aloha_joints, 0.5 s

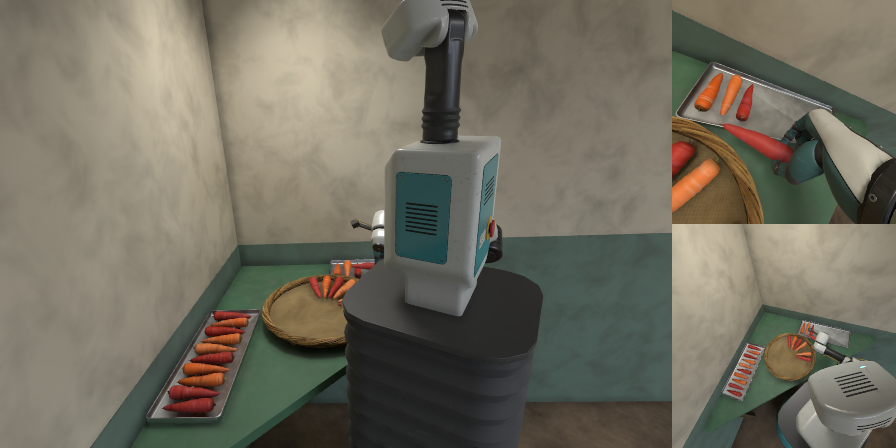R joints -18 38 115 2 -87 97, 325 -458 105, 12 10 -99, 20 -98 -7, 14, tips 15 26 124, 15 66 125, 7 45 62, -10 43 56, -22 42 51. Torso joints 453. Base. Camera -201 662 717, 50 -80 -34, -86 -52 -5
[-0.322, 0.666, 1.999, 0.043, -1.510, 1.688, 0.15, 0.015, 0.026, 0.124, 0.015, 0.066, 0.125, 0.007, 0.045, 0.062, -0.010, 0.043, 0.056, -0.022, 0.042, 0.051, 0.453, 0.000, 0.000, 0.000]

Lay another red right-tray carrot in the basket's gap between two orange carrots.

[-0.408, 0.616, 2.098, 0.063, -1.186, 1.145, 0.00, 0.017, 0.047, 0.118, 0.018, 0.047, 0.119, 0.007, 0.044, 0.063, -0.010, 0.042, 0.057, -0.021, 0.041, 0.051, 0.453, 0.000, 0.000, 0.000]
